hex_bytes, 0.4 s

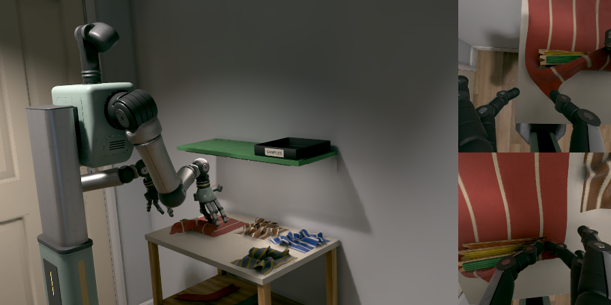R -127 647 1976, 9 100 0, 70 -6 -71, 0, tips 0 6 141, 23 77 145, 0 23 145, -23 78 145. L -317 616 2018, 30 93 23, 67 -3 -74, 50, tips 0 34 145, 23 -102 129, 0 -33 146, -23 -103 129. Base. Camera 701, -1 18 98, 100 6 0

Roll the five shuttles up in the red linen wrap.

8177FB8737D27817F8FFF8008008008008008008008008008008008008008008008008008009C0800800800800800800800800800800800800800800800
